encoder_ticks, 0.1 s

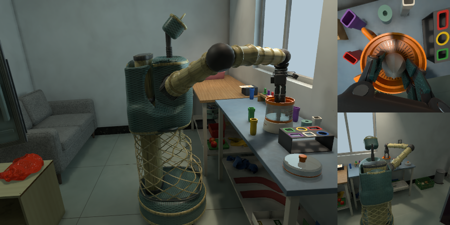R joints 136 57 51 111 109 82 70, 674 -332 181, 4 -2 -100, -41 -91 0, 54. Torso joints 506. Base. Camera 168 -1615 547, -9 95 -31, 100 7 -6
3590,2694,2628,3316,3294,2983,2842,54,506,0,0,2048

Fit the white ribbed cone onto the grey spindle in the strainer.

3587,2696,2625,3319,3289,2977,2844,44,506,0,0,2048
